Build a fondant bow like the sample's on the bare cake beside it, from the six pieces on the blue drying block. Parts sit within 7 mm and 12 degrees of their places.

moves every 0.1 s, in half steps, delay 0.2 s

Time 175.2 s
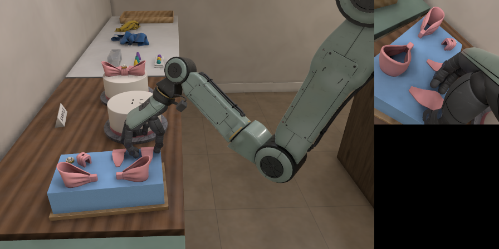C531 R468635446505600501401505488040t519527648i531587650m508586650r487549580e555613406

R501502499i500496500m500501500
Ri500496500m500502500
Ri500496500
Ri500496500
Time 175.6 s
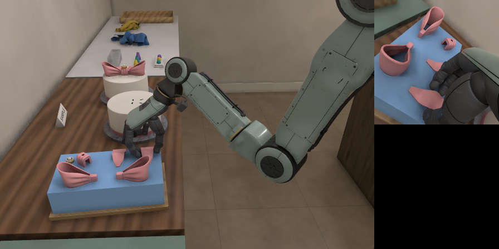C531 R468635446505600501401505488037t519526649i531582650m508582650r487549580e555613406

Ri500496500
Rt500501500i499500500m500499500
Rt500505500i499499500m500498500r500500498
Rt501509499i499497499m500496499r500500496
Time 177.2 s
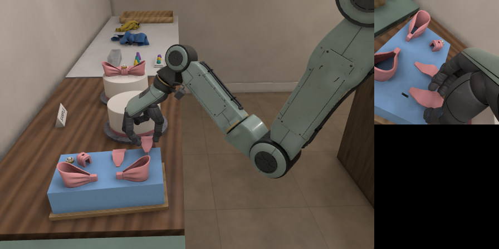C531 R468626451506600500400506502032t519529649i531578650m508581650r487550569e551611410

R497488546500538500500t501508498m500496498
R497490546503538500500t501508499m500497499
R496490544503538500500i499495499
R494492543500538500500t501510498m499496498
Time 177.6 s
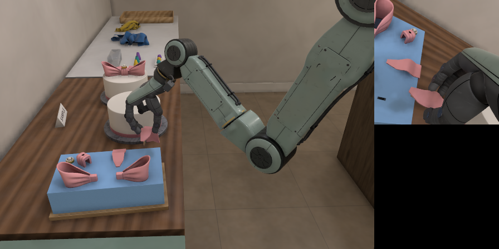C531 R467623460505600497404506527032t519528649i531578650m508581650r486552567e550610411

R497492543501536499500i499494498m499495498
R497494543503536500500
R497492543501538501500t502511498
R497494543500538500500m500496499
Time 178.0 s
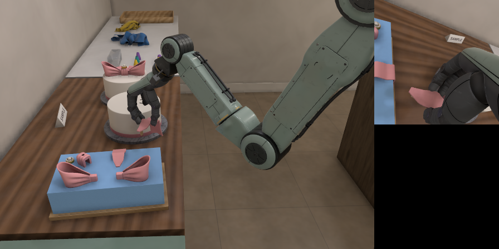C531 R466621471505600496418506556032t519528649i531577650m508581649r486552567e546609414

R497494543501538499500
R497494543503538500500
R497496543503538500500
R497496543501536499500
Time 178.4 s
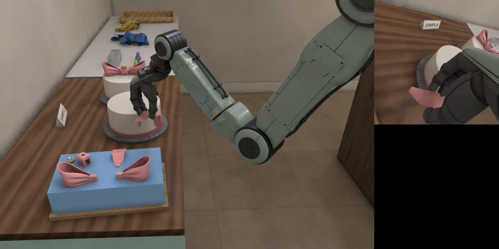C531 R466620481503600495438506578032t520528649i531577650m508581650r486552567e542606417

R497496540501536499500
R495496541501538501500
R497496543501538501500
R498496541501536499500
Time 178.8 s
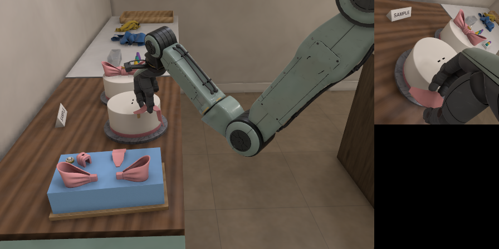C531 R465619491502600494463506593032t520528649i531577650m508581650r486552567e536603421

R498498541501536499500
R497500543501538499500
R497500543500538500500
R495498541501538501500
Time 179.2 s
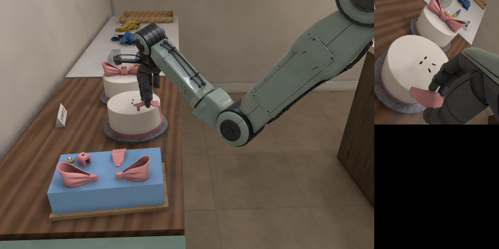C531 R465619499501600494488506599032t520528649i531577650m508581650r486552567e532599425

R497500540503538500500
R497502540501536499500
R497506540501536499500
R498510536500532500500
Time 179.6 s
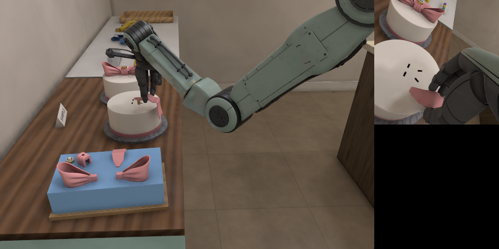C531 R464619508499600494518506598032t520528649i531577650m508581650r486552567e525592430

R499512526500522500500
R500510516501512501500
Rt500509498i500495499m500497499
Rt500508498i500496499
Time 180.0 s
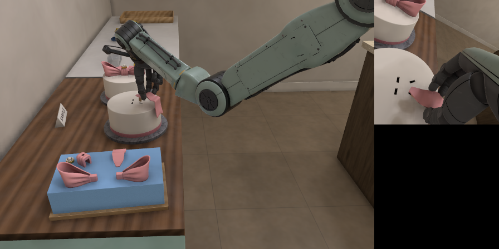C531 R463621516498600494540506591032t520528649i531577650m508581650r486552567e520584436

hold
hold
R499504501500504497500
R497506503501506496500
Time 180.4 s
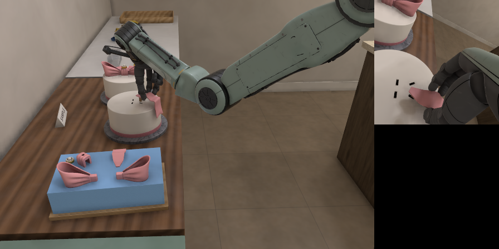C531 R463622517497600495542506591032t519528648i531578650m508581650r486552567e520584436

R499506501
R500510500
R500512500
R500510500
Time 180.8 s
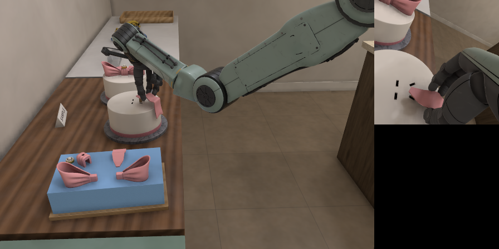C531 R463623517499600496545504589032t519528648i531578650m508581650r486552567e518583437

hold
hold
hold
hold
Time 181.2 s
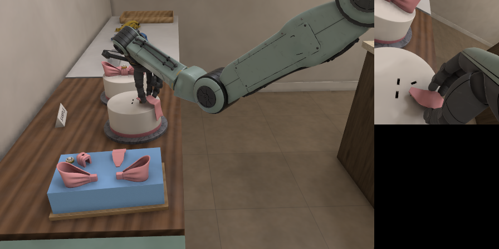C531 R463625517499600496545504589032t519528648i531578650m508581650r486552567e519583437

R500508500
R500516500
R500518500
R500514500
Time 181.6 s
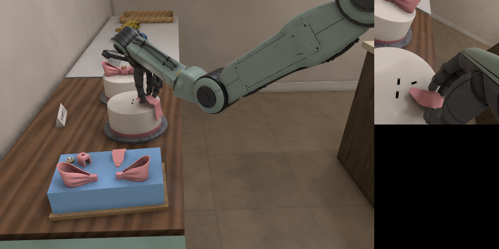C531 R463626517499600496545504589032t519528648i531578650m508581650r486552567e519583436

hold
hold
R500500500t502508499r500499501
hold
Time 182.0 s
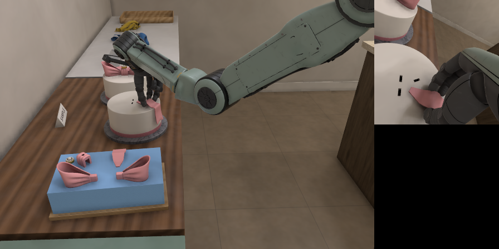C531 R463629517499600496545504589032t519528648i531578650m508581650r486552567e519584436

Rt501506499i499497499m500498499
R500500500t500502500i500499500m500499500r500501499
Rt499500500i500501500m500501500
Rt500499500
Ri500501500m500501500
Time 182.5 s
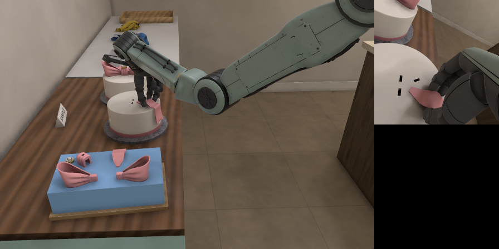C531 R463629517499600496545504589033t519528649i531578650m508582650r486551568e519584436

R500498500t500499500i500501500m500501500
R500494500t500497500i500503500m500503500
R500484500t500495500i500507500m500505500r500498504
R501476499t500496500i500508500r500499506
